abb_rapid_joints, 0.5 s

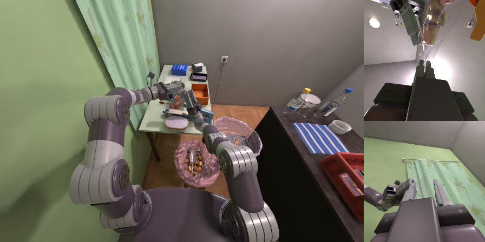R joints -14 63 52 15 -18 -104 47, 620 19 1078, 31 39 87, 91 -38 -15, 47. L joints 10 11 42 72 -78 -70 -127, 597 79 1135, 55 -83 -5, 84 55 -1, 6. Torso joints 629. Base. Head 5 48. Camera 22 8 1504, 66 6 -74, 9 -100 0
T_ROB_R: MoveAbsJ [-13.9,62.5,51.7,14.6,-18.1,-103.9,47.2], vmax, fine, tool0;
T_ROB_R: g_MoveTo 46.8;
T_ROB_L: MoveAbsJ [10.4,11.2,42.0,72.3,-78.4,-69.9,-126.8], vmax, fine, tool0;
T_ROB_L: g_MoveTo 6.1;
Set_torso [629.3];
Set_base [0.0,0.0,0.0];
Set_head [5.0,48.0];

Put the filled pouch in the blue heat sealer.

T_ROB_R: MoveAbsJ [-14.7,62.3,51.1,14.7,-17.7,-103.0,46.8], vmax, fine, tool0;
T_ROB_R: g_MoveTo 43.8;
T_ROB_L: g_MoveTo 6.5;
